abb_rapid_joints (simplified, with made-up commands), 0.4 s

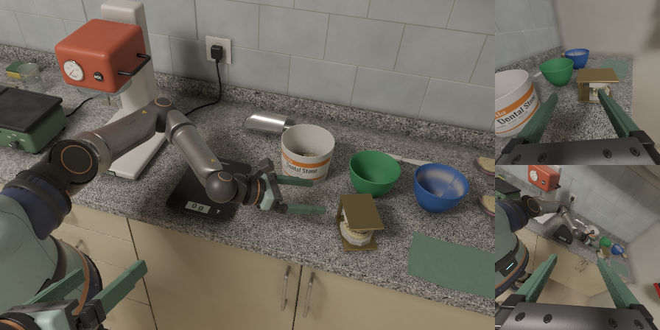R joints 89 34 -31 104 -60 84 -30, 343 -40 373, -2 89 -47, 92 20 35, 80. L joints 47 78 -56 122 7 -71 -93, 527 450 90, 82 47 -32, 50 -87 0, 79. Torso joints 281. Camera 602 -279 829, -23 71 -67, 95 31 0
T_ROB_R: MoveAbsJ [88.8,34.4,-31.3,103.9,-60.1,84.2,-29.7], v10, fine, tool0;
T_ROB_R: g_MoveTo 80.0;
T_ROB_L: MoveAbsJ [46.8,78.1,-56.5,122.0,6.6,-71.4,-92.5], v10, fine, tool0;
T_ROB_L: g_MoveTo 79.3;
Set_torso [280.9];

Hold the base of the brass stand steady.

T_ROB_L: MoveAbsJ [45.9,78.7,-56.8,119.1,6.1,-65.7,-92.1], v40, fine, tool0;
T_ROB_L: g_MoveTo 25.9;
